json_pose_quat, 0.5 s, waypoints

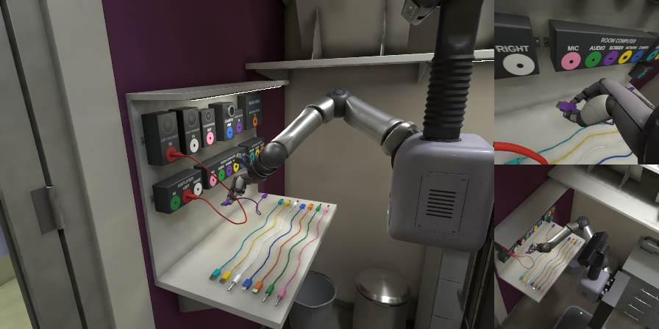R 558 -44 168, 36 44 -82, 67 -73 -10, 6, tips 13 26 104, 13 51 106, 6 38 53, -8 37 47. Base. Camera 143 675 534, 42 -86 -30, -90 -43 -4
{"arm": {"position": [0.558, -0.044, 0.168], "rotation": [0.153, -0.895, -0.332, -0.256], "gripper": 0.006, "thumb": [0.013, 0.026, 0.104], "index": [0.013, 0.051, 0.106], "middle": [0.006, 0.038, 0.053], "ring": [-0.008, 0.037, 0.047]}, "base": [0.000, 0.000, 0.000]}

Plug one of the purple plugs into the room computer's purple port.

{"arm": {"position": [0.540, -0.108, 0.197], "rotation": [0.074, -0.921, -0.146, -0.354], "gripper": 0.000, "thumb": [0.014, 0.035, 0.101], "index": [0.014, 0.041, 0.103]}}
